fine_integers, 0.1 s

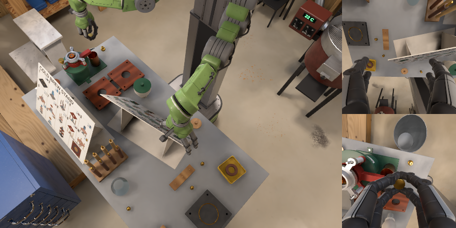R 400 -420 177, -1 0 -100, -97 -24 1, 0, tips 19 -3 146, 18 6 147, -18 4 145, -18 -4 145. L 502 331 313, 0 0 -100, 0 -100 0, 126, tips 18 74 147, 18 -74 147, -18 -74 147, -18 74 147. Base. Camera 764 528 1188, -32 -29 -90, -71 70 3
39967,-41995,17704,24674,-19403,-89,0,1874,-256,14558,1842,597,14690,-1842,443,14518,-1842,-438,14511,50248,33142,31346,-31406,1,26,12610,1842,7400,14658,1842,-7407,14654,-1842,-7406,14654,-1842,7407,14654,0,0,0

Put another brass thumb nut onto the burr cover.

43501,-42547,20429,28644,-13011,42,0,1797,3315,11675,1842,-4499,9791,-1842,-4141,10230,-1842,4148,10222,50284,33134,31323,-31406,1,31,12610,1842,7401,14657,1842,-7408,14653,-1842,-7408,14653,-1842,7408,14653,2,-4,-1
